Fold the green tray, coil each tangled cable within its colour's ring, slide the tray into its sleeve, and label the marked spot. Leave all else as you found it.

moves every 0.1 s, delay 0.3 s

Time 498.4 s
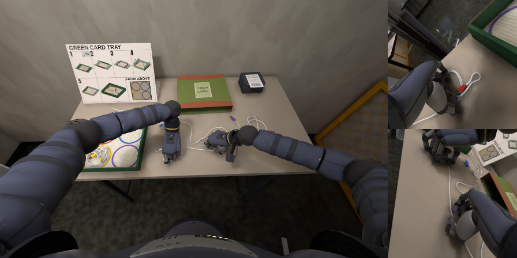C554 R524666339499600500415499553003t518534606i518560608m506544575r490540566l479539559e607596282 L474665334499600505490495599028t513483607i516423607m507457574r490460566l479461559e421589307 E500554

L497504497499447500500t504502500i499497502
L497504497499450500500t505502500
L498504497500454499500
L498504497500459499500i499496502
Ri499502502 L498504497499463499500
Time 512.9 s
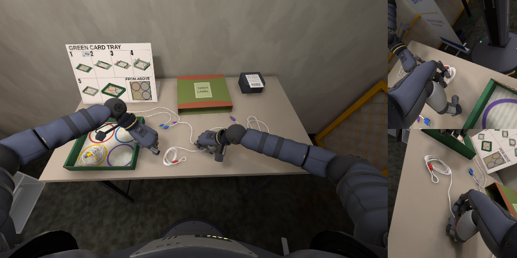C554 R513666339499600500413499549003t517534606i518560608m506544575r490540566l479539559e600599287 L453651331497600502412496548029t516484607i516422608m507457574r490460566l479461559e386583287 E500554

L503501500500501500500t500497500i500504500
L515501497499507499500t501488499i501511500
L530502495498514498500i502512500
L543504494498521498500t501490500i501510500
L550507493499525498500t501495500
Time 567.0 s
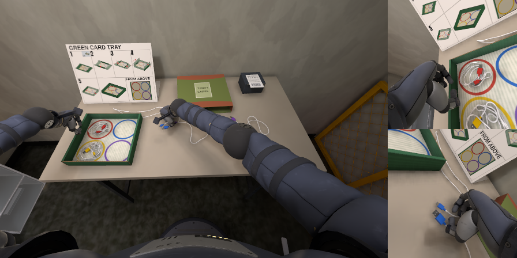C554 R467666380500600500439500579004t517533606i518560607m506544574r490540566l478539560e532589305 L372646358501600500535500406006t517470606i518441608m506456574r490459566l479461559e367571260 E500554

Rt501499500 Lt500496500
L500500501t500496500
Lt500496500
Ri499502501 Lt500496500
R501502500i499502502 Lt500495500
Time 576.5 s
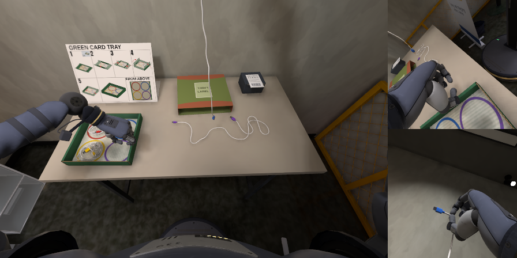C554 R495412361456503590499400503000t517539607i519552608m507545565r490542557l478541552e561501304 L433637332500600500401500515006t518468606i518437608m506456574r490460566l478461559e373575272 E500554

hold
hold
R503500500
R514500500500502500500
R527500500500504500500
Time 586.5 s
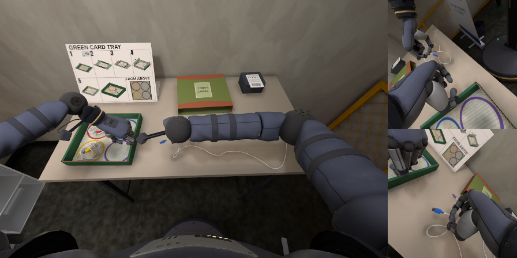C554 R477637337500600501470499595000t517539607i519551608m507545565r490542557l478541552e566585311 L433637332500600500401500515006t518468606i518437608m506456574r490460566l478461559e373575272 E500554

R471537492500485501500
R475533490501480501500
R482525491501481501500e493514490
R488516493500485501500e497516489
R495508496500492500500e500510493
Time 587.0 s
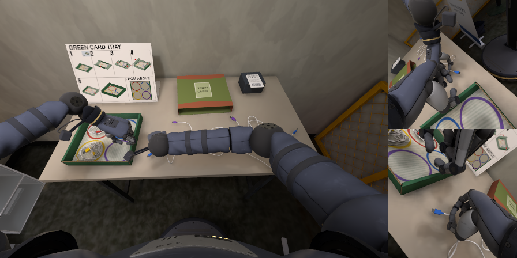C554 R459657334500600499456501590000t517539607i519552608m507545565r490542557l478541552e550593307 L433637332500600500401500515006t518468606i518437608m506456574r490460566l478461559e373575272 E500554

R499502499500497500500
hold
hold
hold
hold
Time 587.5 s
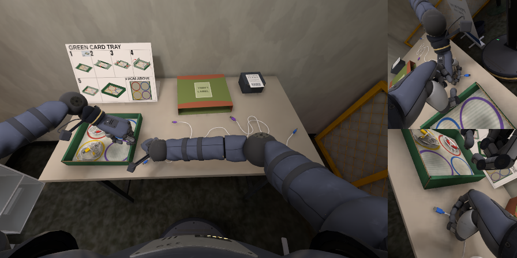C554 R453665331500600500437500578000t517539607i519552608m507545565r490542557l478541552e548598303 L433637332500600500401500515006t518468606i518437608m506456574r490460566l478461559e373575272 E500554

R500501500
hold
hold
hold
hold
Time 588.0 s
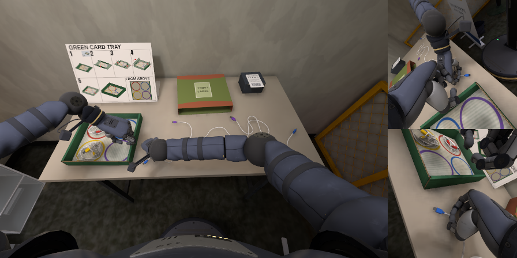C554 R453665331500600500437500578000t517539607i519552608m507545565r490542557l478541552e548598303 L433637332500600500401500515006t518468606i518437608m506456574r490460566l478461559e373575272 E500554

hold
hold
hold
hold
hold
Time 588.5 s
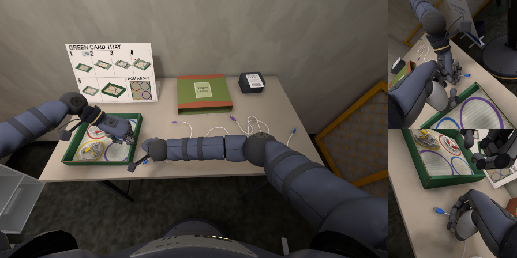C554 R453665331500600500437500578000t517539607i519552608m507545565r490542557l478541552e548598303 L433637332500600500401500515006t518468606i518437608m506456574r490460566l478461559e373575272 E500554

hold
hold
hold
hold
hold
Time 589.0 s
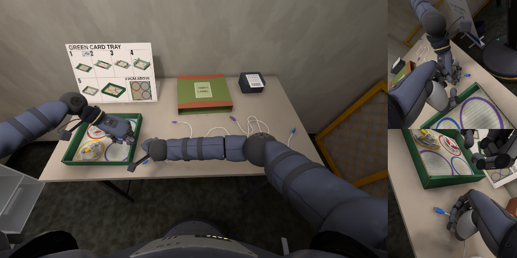C554 R453665331500600500437500578000t517539607i519552608m507545565r490542557l478541552e548598303 L433637332500600500401500515006t518468606i518437608m506456574r490460566l478461559e373575272 E500554

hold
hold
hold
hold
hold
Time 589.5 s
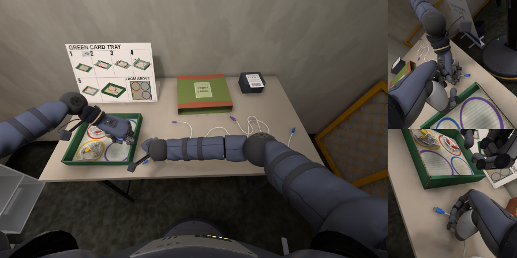C554 R453665331500600500437500578000t517539607i519552608m507545565r490542557l478541552e548598303 L433637332500600500401500515006t518468606i518437608m506456574r490460566l478461559e373575272 E500554

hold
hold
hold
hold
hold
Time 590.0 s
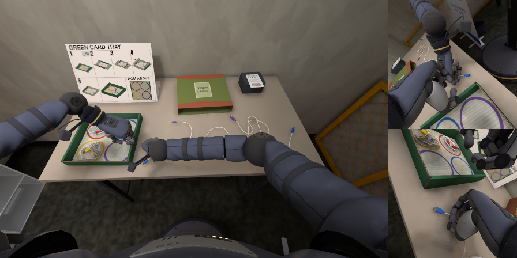C554 R453665331500600500437500578000t517539607i519552608m507545565r490542557l478541552e548598303 L433637332500600500401500515006t518468606i518437608m506456574r490460566l478461559e373575272 E500554

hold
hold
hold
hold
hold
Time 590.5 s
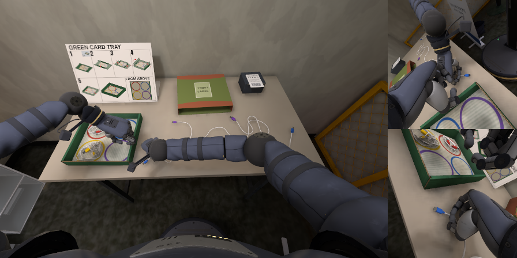C554 R453665331500600500437500578000t517539607i519552608m507545565r490542557l478541552e548598303 L433637332500600500401500515006t518468606i518437608m506456574r490460566l478461559e373575272 E500554

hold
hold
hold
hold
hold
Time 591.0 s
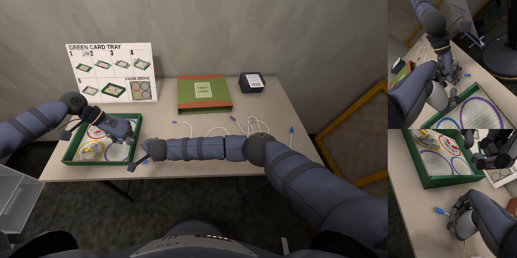C554 R453665331500600500437500578000t517539607i519552608m507545565r490542557l478541552e548598303 L433637332500600500401500515006t518468606i518437608m506456574r490460566l478461559e373575272 E500554

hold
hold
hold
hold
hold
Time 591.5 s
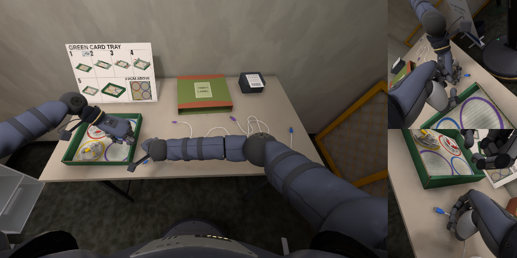C554 R453665331500600500437500578000t517539607i519552608m507545565r490542557l478541552e548598303 L433637332500600500401500515006t518468606i518437608m506456574r490460566l478461559e373575272 E500554

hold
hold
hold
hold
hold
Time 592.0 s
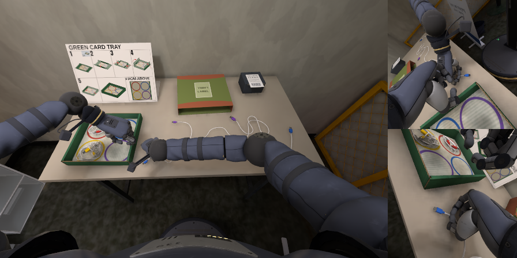C554 R453665331500600500437500578000t517539607i519552608m507545565r490542557l478541552e548598303 L433637332500600500401500515006t518468606i518437608m506456574r490460566l478461559e373575272 E500554

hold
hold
Rt501503498i501498498m500499501r500500501l500500501
Rt500498499i499504499m500500502r500500502l501498503
Rt500494499i499509499m500499504r500499506l500499503
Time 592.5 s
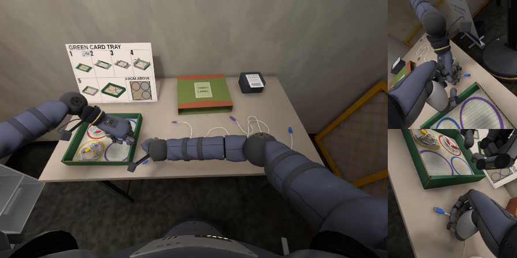C554 R453665331500600500437500578000t517539607i519552608m507545565r490542557l478541552e548598303 L433637332500600500401500515006t518468606i518437608m506456574r490460566l478461559e373575272 E500554

Rt500493500i499510500m500498506r500499504l500499505
R500500500l500499504
Rm499500505r500500502l501499503
Rr500500502
Ri499500500r500500502
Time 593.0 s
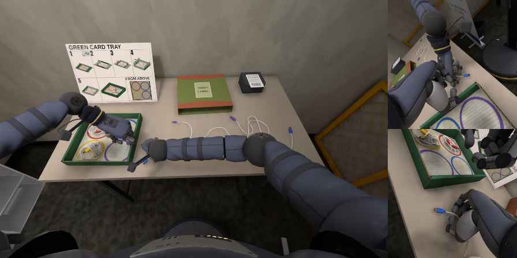C554 R453665331500600500437500578004t518533606i518561607m507542571r490541563l478539558e548598303 L433637332500600500401500515006t518468606i518437608m506456574r490460566l478461559e373575272 E500554

Rr500500502
hold
Ri500500501
hold
hold
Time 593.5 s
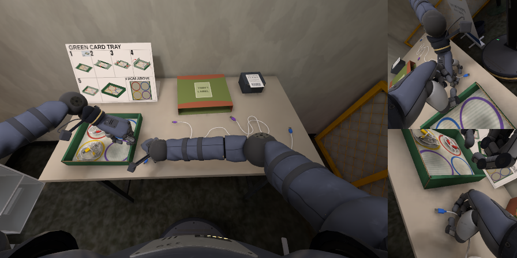C554 R453665331500600500437500578005t518532606i518562607m506543574r490541565l479539559e548598303 L433637332500600500401500515006t518468606i518437608m506456574r490460566l478461559e373575272 E500554

R501491500t500502500i500498500e503502498
R503481500t500502499i500498499e508503498
R512469501500499500500t500504498i500496498m500500497r500500497l500501498
R524463502500497500500l501500497
R538467504500495500500t500499500i500499500m500500501r500499501l500500501
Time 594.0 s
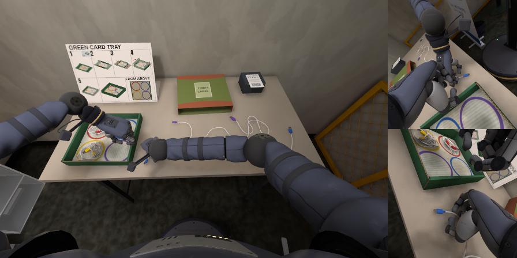C554 R454662331500600500437500578004t518533606i518561608m506543574r490541566l479539559e549599303 L433638332500600500401500515006t518468606i518437608m506456574r490460566l478461559e373575272 E500554

R548477504500494500500t500501500i500498499m500500501r500500501l500500501 L502500500500502500500
R553485504500493500500t500498502i500501501m500500502r500500502l500500502e556484502 L507501499500514500500
R555490503500492500500t500499501m500501502r500500501e556482498 L512502499500528500500
R556496503499493500500e555483492 L516505499500539500500
R556500504499494500500e553484487 L518507499500546500500
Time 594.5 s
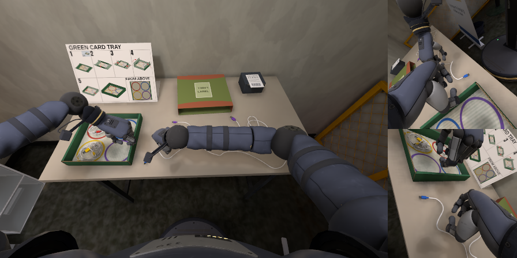C554 R471648333500600500432500573000t518535605i518559607m506543572r490540565l479539559e566594306 L433638332500600500402500519006t518468606i518437608m506456574r490460566l478461559e373575272 E500554

R556503504499494500500e550483484 L519508498500549500500
R556505503500493500500e547482482 L519509498500549501500
R555508502500493500500e543482480 L518512498501549501500
R553510502499494500500e538482479 L518515498500549500500e535503528
R547512503499495500500e530484481 L517519498500549500500e533494528
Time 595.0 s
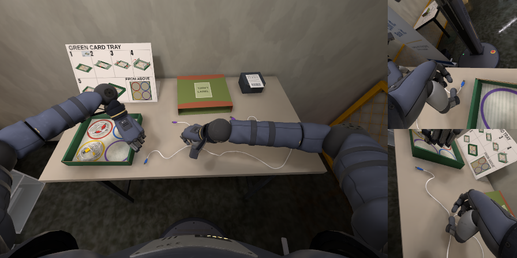C554 R501647334500600500423500564003t518534606i518560608m506544574r490540566l479539559e595585301 L442641331501600500443501582006t518468606i518437608m506456574r490460566l478461559e386580288 E500554

R539512503500496500500e522488485 L515523498500547500500e532489527
R522507501 L512525499500542500500e528495520
R507502500 L510524499500535500500e524499514
L506515499500521500500e515499508
hold
